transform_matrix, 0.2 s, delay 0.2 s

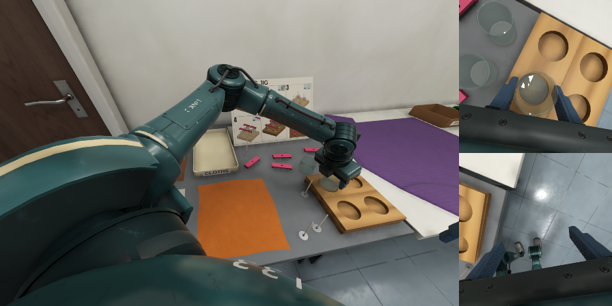R 521 -229 112, 0 0 -100, 0 -100 0, 110. L 575 61 66, 41 -16 -90, -35 -94 0, 59. Base. Head 46 40. Camera 89 61 463, 53 55 -64, 72 -70 0
right matrix: 1.000 0.000 0.000 0.521 0.000 -1.000 0.000 -0.229 0.000 0.000 -1.000 0.112; gripper: 0.110
left matrix: 0.841 -0.353 0.409 0.575 -0.317 -0.935 -0.157 0.061 0.438 0.002 -0.899 0.066; gripper: 0.059
base: 0.000 0.000 0.000
head: 0.799 0.700

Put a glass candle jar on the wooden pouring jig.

left matrix: 0.841 -0.353 0.409 0.575 -0.316 -0.936 -0.157 0.061 0.438 0.003 -0.899 0.060; gripper: 0.054
base: 0.000 0.000 0.001
